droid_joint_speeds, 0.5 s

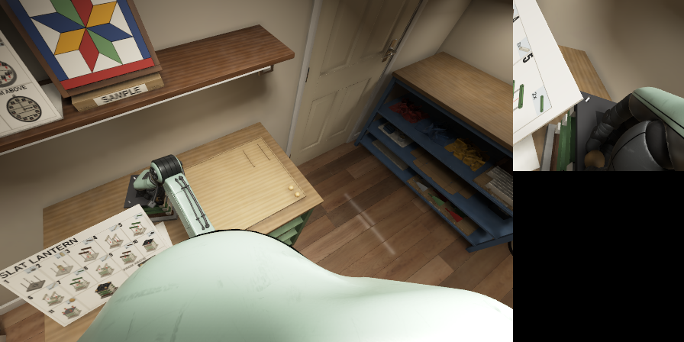R joints -14 13 105 21 -87 -32, 576 220 189, 0 0 -100, 63 78 0, 15, tips 19 40 148, 31 73 150, 8 74 149, -13 49 73. Torso joints 818. Base. Camera 97 -22 936, 52 -18 -83, -33 -95 0

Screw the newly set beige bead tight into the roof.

[-0.35, -0.12, 0.17, -0.97, 0.10, 1.46, 1.00, 0.000, 0.000, 0.000, 0.000, 0.000, 0.000, 0.000, 0.000, 0.000, 0.000, 0.002, -0.006, 0.000, 0.000, 0.000, 0.000]
